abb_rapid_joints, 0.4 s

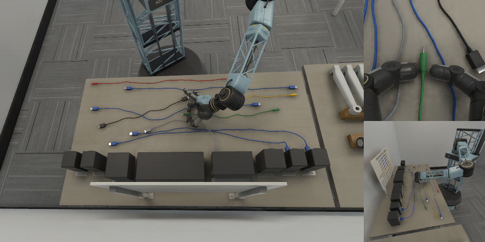R joints -43 101 -72 95 58 68 172, 603 -186 9, -44 -51 -74, -82 57 10, 15, tips 0 -20 158, 30 119 162, 0 18 160, -30 126 156. Torso joints 569. Base. Camera 992 -383 976, -36 14 -92, 53 85 -7
MoveAbsJ [-42.5,100.9,-72.3,95.4,58.2,67.6,171.8], vmax, fine, tool0;
g_MoveTo 14.9;
Set_thumb [0.0,-20.5,158.0];
Set_index [30.3,118.8,162.1];
Set_middle [0.0,17.7,159.9];
Set_ring [-30.3,125.8,156.0];
Set_torso [568.6];
Set_base [0.0,0.0,0.0];

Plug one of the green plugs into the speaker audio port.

MoveAbsJ [-42.5,101.0,-72.2,95.3,58.3,67.6,171.8], vmax, fine, tool0;
g_MoveTo 5.0;
Set_thumb [0.0,-15.8,157.9];
Set_index [30.3,124.4,156.5];
Set_middle [0.0,12.7,159.9];
Set_ring [-30.3,125.1,156.6];
Set_base [0.1,0.0,0.0];
